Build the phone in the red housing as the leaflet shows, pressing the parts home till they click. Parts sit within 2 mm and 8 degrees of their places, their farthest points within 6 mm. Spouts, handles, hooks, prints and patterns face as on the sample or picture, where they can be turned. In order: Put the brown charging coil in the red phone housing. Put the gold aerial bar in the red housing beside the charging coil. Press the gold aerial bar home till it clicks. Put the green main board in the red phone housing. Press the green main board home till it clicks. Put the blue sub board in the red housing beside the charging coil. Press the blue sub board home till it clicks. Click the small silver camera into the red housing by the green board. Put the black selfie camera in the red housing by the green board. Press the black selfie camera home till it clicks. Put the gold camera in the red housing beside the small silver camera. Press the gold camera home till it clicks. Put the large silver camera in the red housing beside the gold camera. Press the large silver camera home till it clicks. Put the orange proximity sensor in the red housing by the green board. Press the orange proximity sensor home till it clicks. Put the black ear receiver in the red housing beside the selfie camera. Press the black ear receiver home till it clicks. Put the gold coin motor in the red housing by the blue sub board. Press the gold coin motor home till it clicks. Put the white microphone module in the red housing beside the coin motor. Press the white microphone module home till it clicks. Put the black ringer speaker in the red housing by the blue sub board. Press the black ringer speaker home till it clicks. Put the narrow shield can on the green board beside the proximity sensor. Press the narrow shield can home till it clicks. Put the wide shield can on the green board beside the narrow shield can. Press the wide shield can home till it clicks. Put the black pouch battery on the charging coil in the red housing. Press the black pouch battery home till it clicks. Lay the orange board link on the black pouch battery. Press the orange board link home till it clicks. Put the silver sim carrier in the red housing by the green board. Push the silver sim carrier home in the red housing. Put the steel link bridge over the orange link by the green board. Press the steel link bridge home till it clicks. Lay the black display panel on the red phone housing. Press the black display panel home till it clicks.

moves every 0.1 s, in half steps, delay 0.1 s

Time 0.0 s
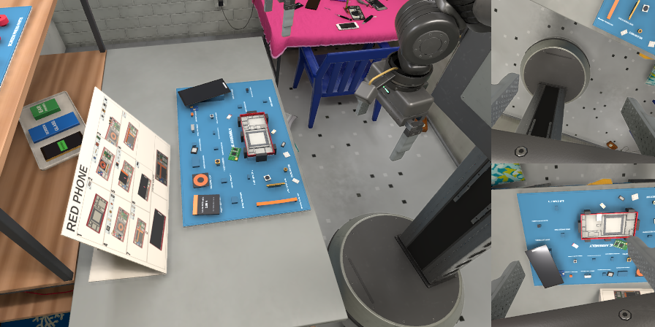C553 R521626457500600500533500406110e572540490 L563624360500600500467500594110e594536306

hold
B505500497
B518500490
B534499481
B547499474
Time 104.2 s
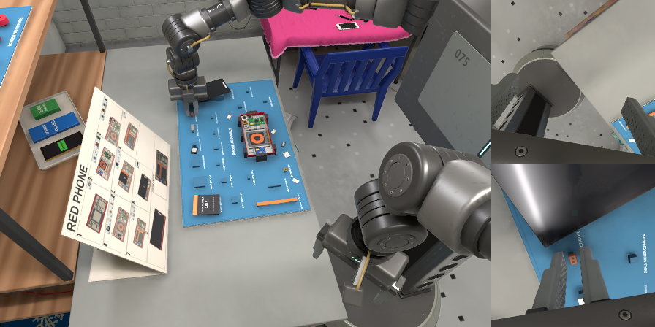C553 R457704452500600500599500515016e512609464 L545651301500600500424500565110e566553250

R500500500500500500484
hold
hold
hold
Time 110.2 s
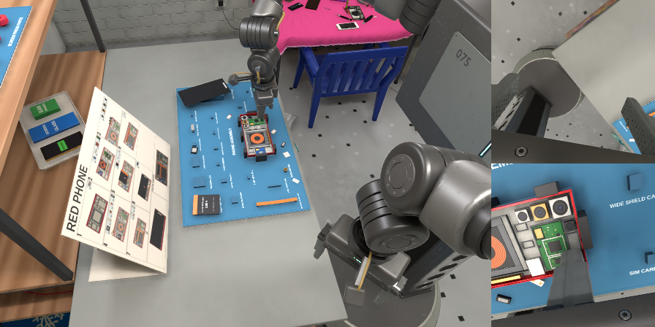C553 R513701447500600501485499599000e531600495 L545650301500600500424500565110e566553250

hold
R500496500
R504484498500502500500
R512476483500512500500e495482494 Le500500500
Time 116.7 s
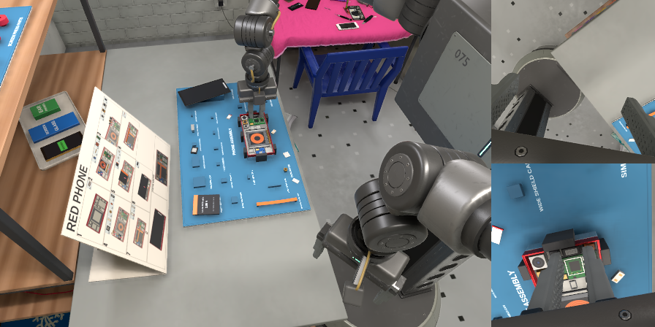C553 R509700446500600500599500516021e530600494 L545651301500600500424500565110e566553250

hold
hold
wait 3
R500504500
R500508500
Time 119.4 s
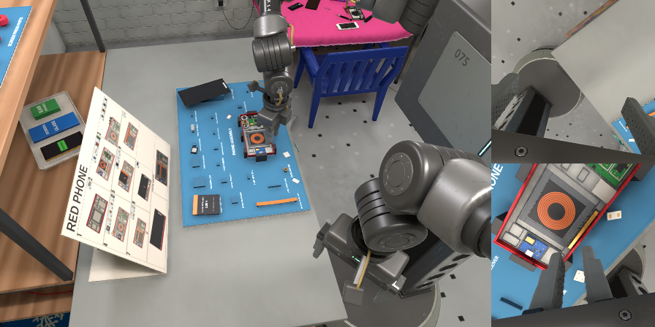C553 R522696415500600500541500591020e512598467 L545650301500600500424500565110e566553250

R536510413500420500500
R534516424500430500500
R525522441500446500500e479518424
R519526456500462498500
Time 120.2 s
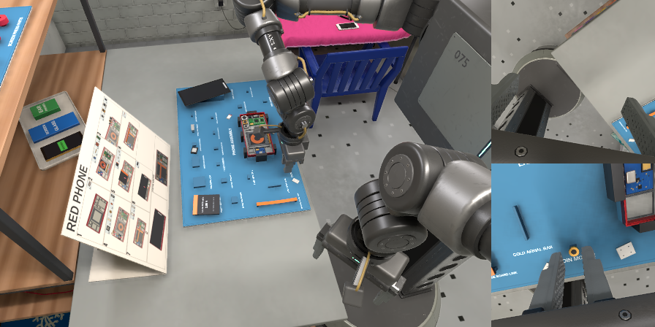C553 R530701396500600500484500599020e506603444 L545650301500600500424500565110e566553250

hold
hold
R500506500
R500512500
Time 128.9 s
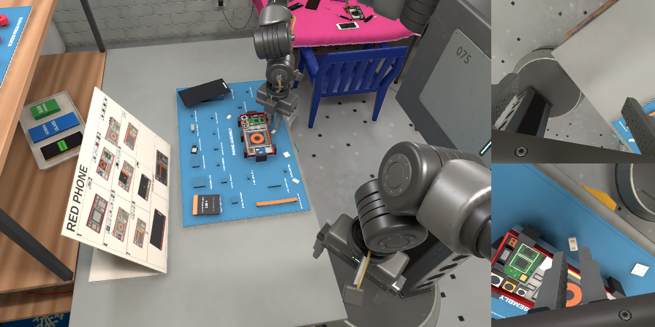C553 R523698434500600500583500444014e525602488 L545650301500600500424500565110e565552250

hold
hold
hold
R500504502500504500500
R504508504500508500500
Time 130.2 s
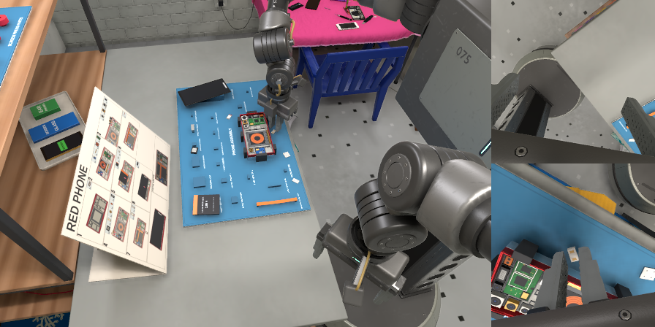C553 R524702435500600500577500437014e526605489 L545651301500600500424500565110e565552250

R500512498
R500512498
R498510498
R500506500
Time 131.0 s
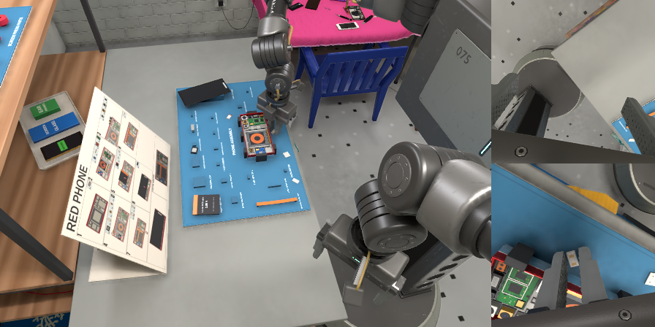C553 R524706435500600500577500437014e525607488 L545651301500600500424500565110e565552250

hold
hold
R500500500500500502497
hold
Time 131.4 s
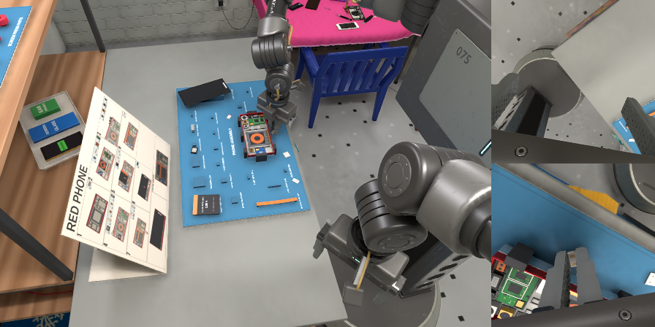C553 R524706435500600500577500437008e525607488 L545651301500600500424500565110e565552250

R500500500500500500497
hold
hold
R500492500
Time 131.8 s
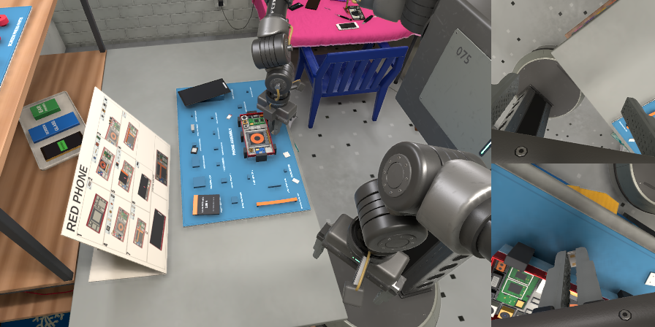C553 R524706435500600500577500437008e525607488 L545651301500600500424500565110e565552250

R500482500
R500462500
R502452500500498500500
R497460494500488500500
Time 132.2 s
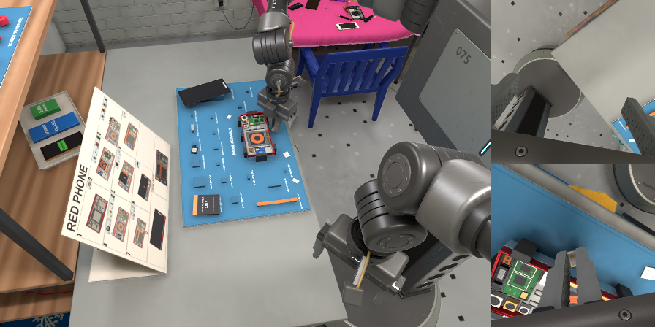C553 R523700435500600500578500437008e526603489 L545651301500600500424500565110e565552250

R495482491500474500500e491480491
R488494483500456500500
R483496478500440500500
R479496472500424500500
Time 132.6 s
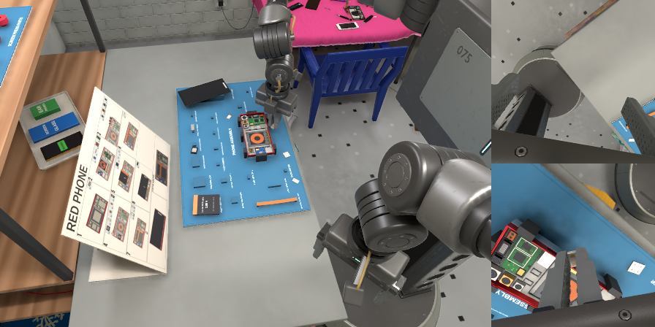C553 R522697432500600500591500459008e523601486 L545651301500600500424500565110e565552250

R476496469500412500500
R474496465500402500500
R473498461500396500500e473494457
R471498459500390500500e472492453
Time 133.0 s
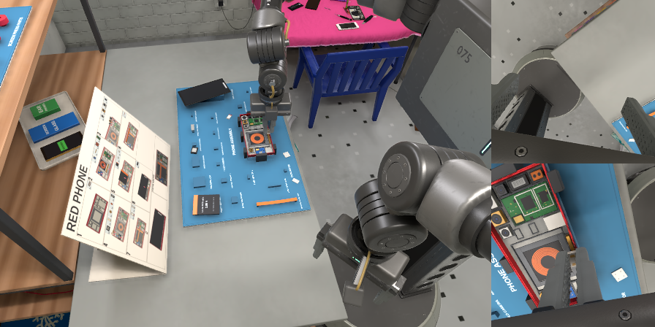C553 R517696425500600500598500521008e519600479 L545650301500600500424500565110e565552250

R469498459500388502500e472488453 Le502502500
R471500459500388502500
R471502461500390502500
R474504463500394500500
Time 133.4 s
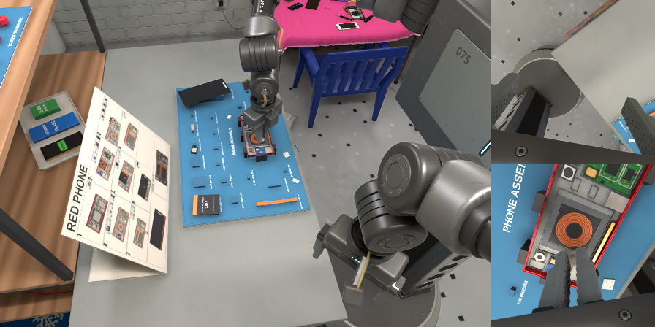C553 R511696417500600500558500582008e514599470 L545651301500600500424500565110e565552250

R474504467500404498500
R476504469500416500500e484492462
R481504472500428500500
R486502480500444500500
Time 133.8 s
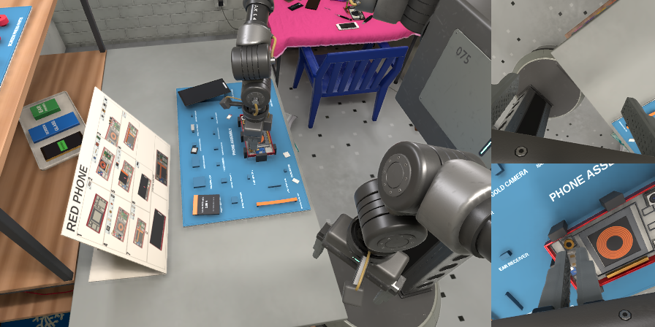C553 R507697411500600501503499600008e511598463 L545651301500600500424500565110e565552250

R490500487500460500500
R495500493498478500500
hold
hold
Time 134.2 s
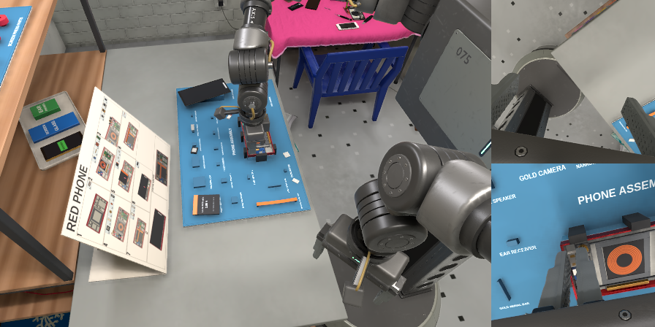C553 R505698409500600500484500599008e510598461 L545651301500600500424500565110e565552250

hold
R500502498
R500506496
R500510496
R502510498
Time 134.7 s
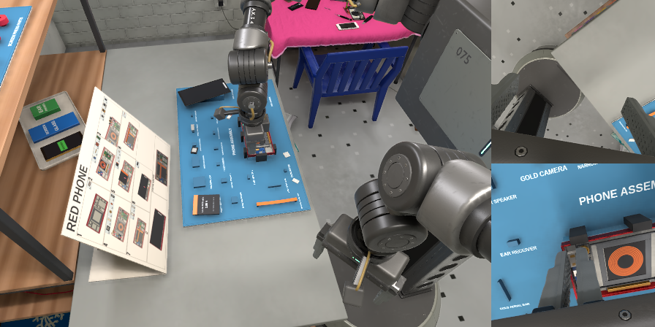C553 R505698409500600500484500599008e510598461 L545651301500600500424500565110e565552250

hold
R500502502
hold
hold
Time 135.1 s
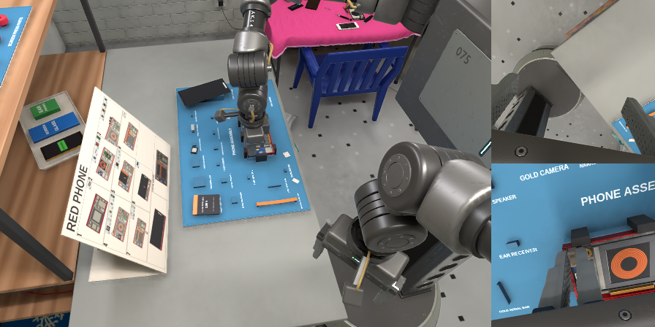C553 R505699409500600500484500599008e510599461 L545651301500600500424500565110e565552250

hold
R500500500500500502504
hold
hold
hold
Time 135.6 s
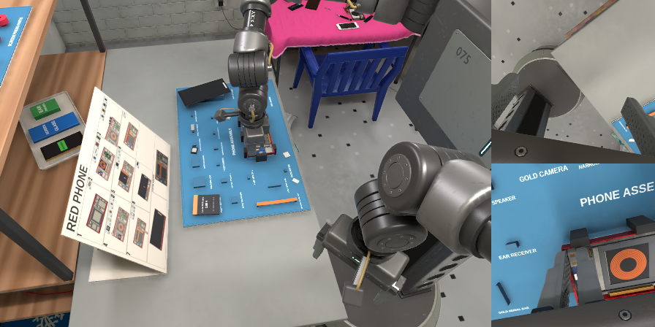C553 R505699409499600500485500599012e510599461 L545651301500600500424500565110e565552250

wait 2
R502500504500500500488
R503498508
hold
R500500504
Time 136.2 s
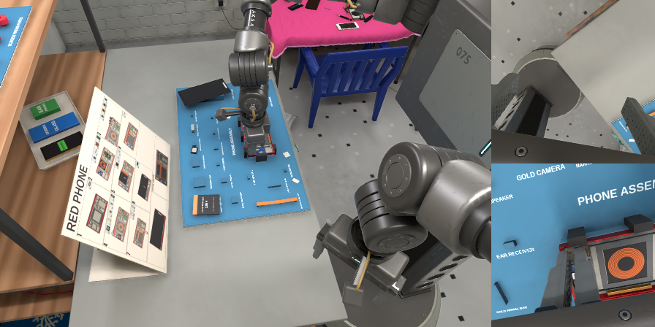C553 R505699410499600500485500599000e510599462 L545651301500600500424500565110e565552250

R500504500
R500508500
R500510500
R500512500
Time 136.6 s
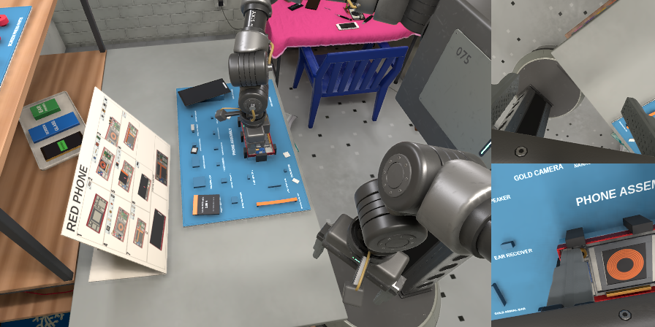C553 R505700410499600500485500599000e510599462 L545651301500600500424500565110e565552250

R500510500
R500514500
hold
hold
R502498500
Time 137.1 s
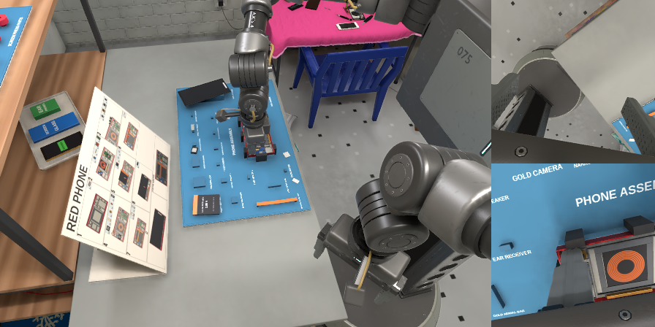C553 R505701410499600500485500599000e510600462 L545650301500600500424500565110e565552250

R498484500500498498500
R486478502500488498500
R468476504500474500525
R448484506500454500500e497476494
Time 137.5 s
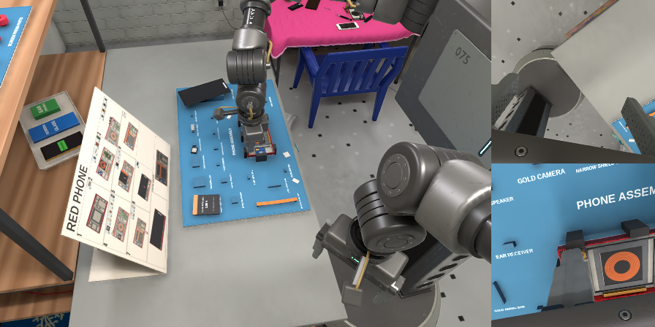C553 R503698410500600500477500597000e510598462 L545651301500600500424500565110e565552250

R428488508500440500500e495472489
R413490510500426500500
R403494513500418500500
R399498514500414502500
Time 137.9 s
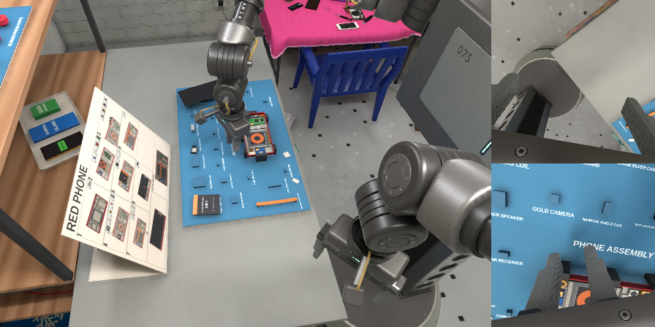C553 R487696412501600500436500577025e509593459 L545651301500600500424500565110e565552250

R399502514500414502500
R407508513500418502500
R417516512500426502500e489518455
R435528510500442502500e492538465
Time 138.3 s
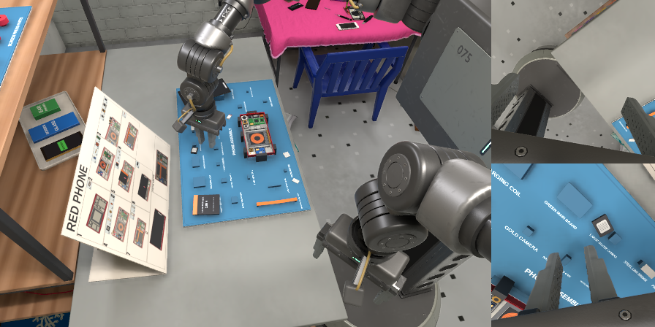C553 R469697414500600500406500533025e507594450 L545651301500600500424500565110e565552250

R453538507500456500500e492550469
R474528503500476500500
R490514501
hold
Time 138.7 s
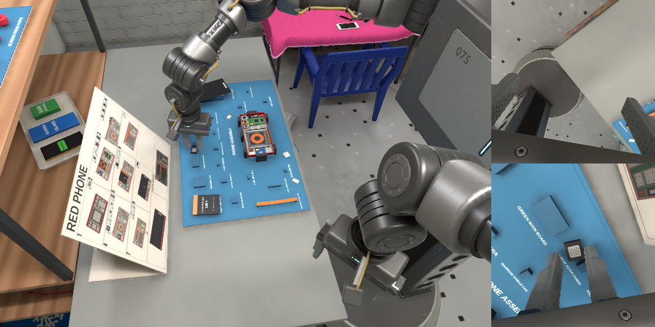C553 R462703415501600500401501514025e506600445 L545651301500600500424500565110e565553250

R502498500500500502500
hold
R500500500
R498502500
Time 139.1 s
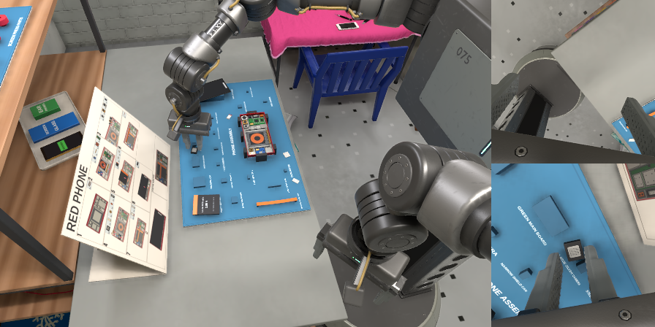C553 R462702415500600500401500514025e506600446 L545650301500600500424500565110e565552250

R500508500
R500512500
R500514500
R500512500
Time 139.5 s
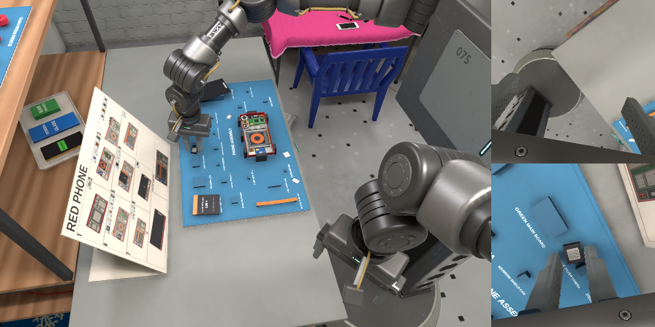C553 R462704415499600500401499514025e506602445 L545651301500600500424500565110e565552250

R500512500
R500510500
hold
hold
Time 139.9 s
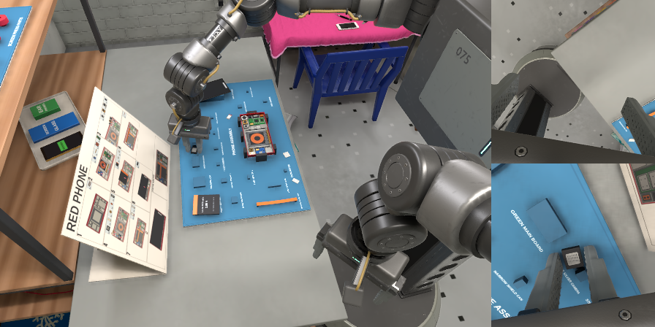C553 R462706415500600500401500514025e506603444 L545651301500600500424500565110e565552250

hold
R500500500500500500487
hold
hold
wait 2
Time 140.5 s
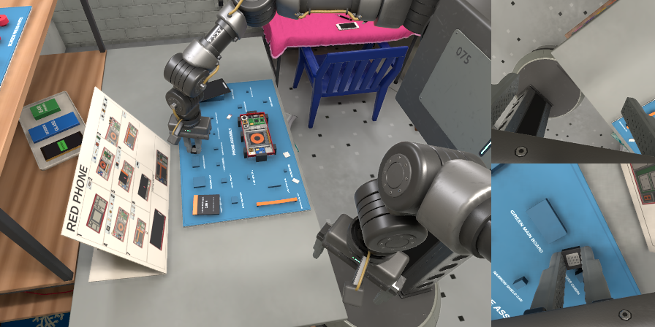C553 R462706415500600500401500514017e506603444 L545651301500600500424500565110e565552250

hold
R500498500500500500493
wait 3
R500490500
R502478500
R510464501500496500500
R520462500500490500500
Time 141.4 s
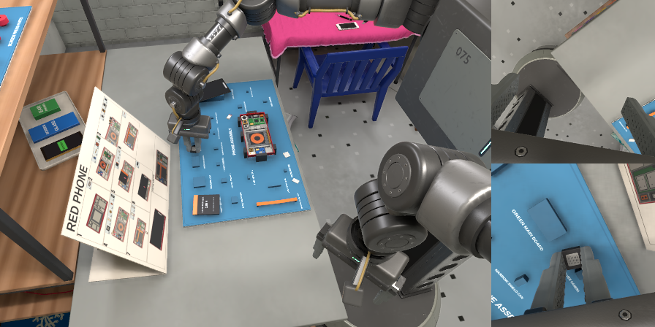C553 R462704415499600500401499514017e506602445 L545651301500600500424500565110e565552250

R528474499500484500500
R532494500500482498500
R530514501500484498500
R524522499500486500500
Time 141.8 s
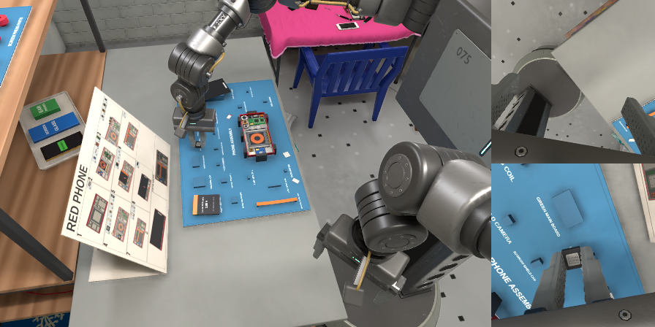C553 R468700415500600500400500503017e507597450 L545650301500600500424500565110e565552250

R516518500
hold
hold
hold
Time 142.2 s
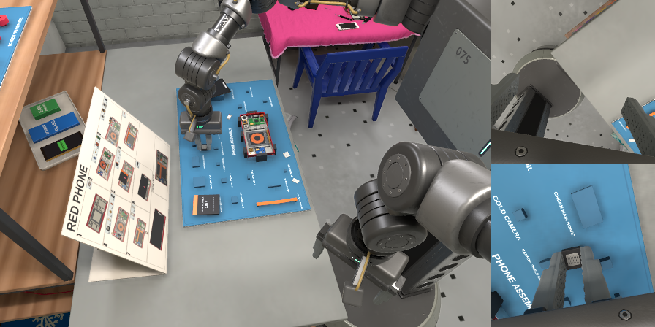C553 R470702415500600500400500499017e507598451 L545651301500600500424500565110e565552250

hold
R500508500
R500514500
R500518500
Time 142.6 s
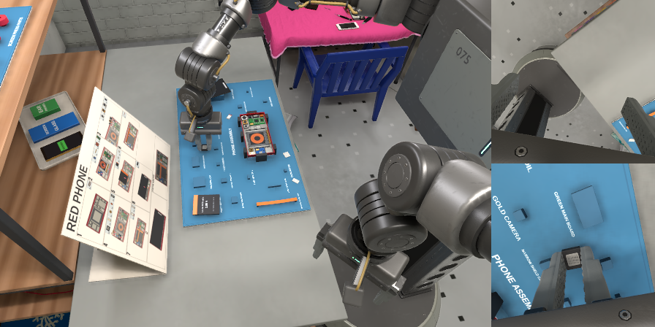C553 R470704415500600500400500499017e507599451 L545651301500600500424500565110e565552250

R500516500
R500512500
R500504500500500500510
R500500500500500500507
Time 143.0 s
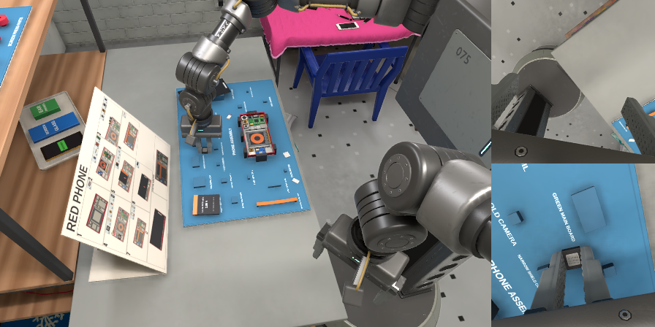C553 R470706415500600500400500499017e507601450 L545651301500600500424500565110e565552250

hold
hold
hold
hold
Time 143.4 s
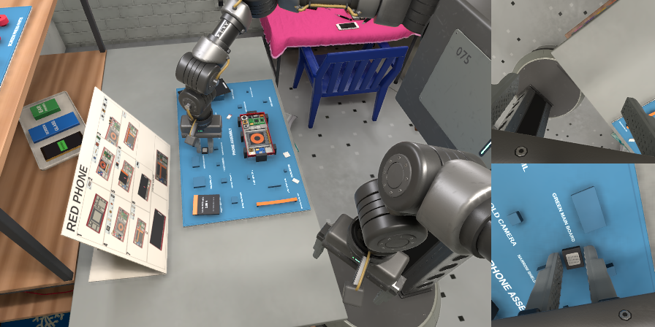C553 R470706415500600500400500499024e507601450 L545651301500600500424500565110e565552250

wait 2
R500486500
R500476500500502500500
R500476500500514500500
R502490500500532500507
R500498500500556500500
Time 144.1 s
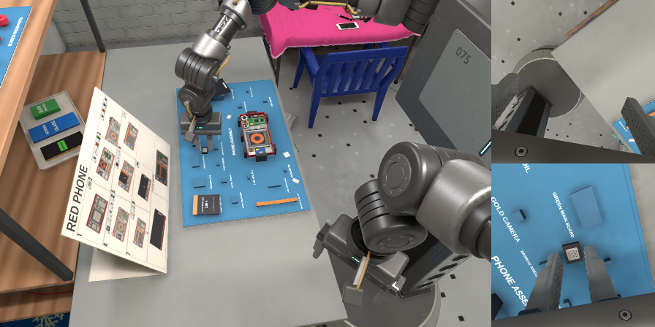C553 R470703415500600500400500505024e507599451 L545651301500600500424500565110e565552250

R500502500500574500500
R500500500500592500500
R500500500500602500500
R502500500500606500500
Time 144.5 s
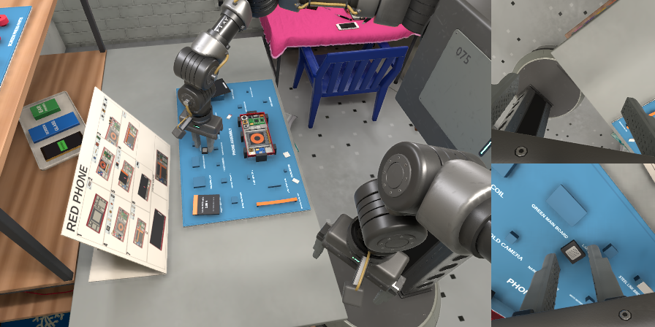C553 R470703415500600500416500554031e508603453 L545651301500600500424500565110e565552250

R502500500500604500500
R502500500500598500500
R500500500500588500500
R502500500500570500500
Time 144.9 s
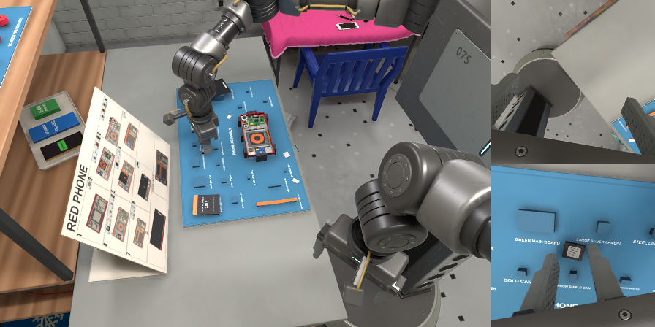C553 R470703415500600500468500595031e508607454 L545651301500600500424500565110e565552250

R502500502500552500500
R502500502500528500500
R500500500500512500500
hold
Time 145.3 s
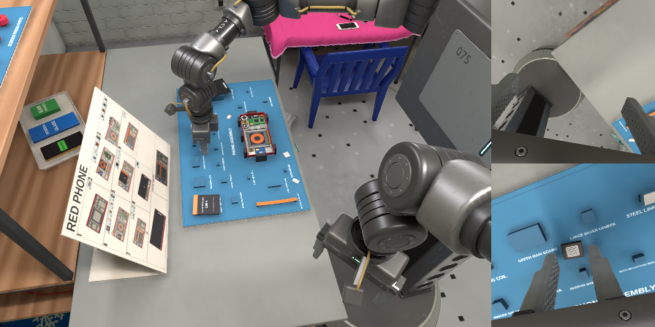C553 R471703416500600500498500600031e509608455 L545651301500600500424500565110e565552250

hold
hold
R500502500
R500506500
R500510500
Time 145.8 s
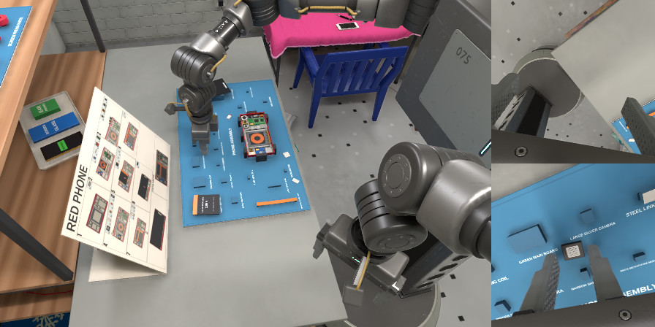C553 R471703415500600500499500600031e509609455 L545651301500600500424500565110e565552250

R500512500
R500514500
R500510502
hold
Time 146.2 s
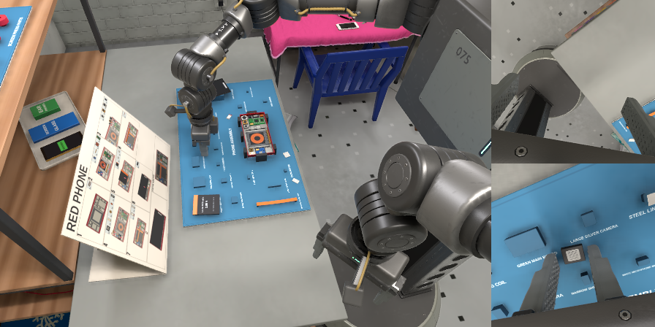C553 R470705415500600500499500600031e509610454 L545651301500600500424500565110e565552250

R500500500
R500500500500500500485
hold
hold
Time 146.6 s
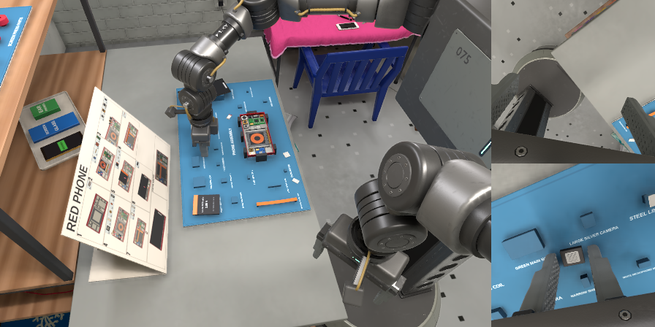C553 R470706416500600500499500600022e509610454 L545651301500600500424500565110e565552250

hold
hold
R500500498500500500493
hold
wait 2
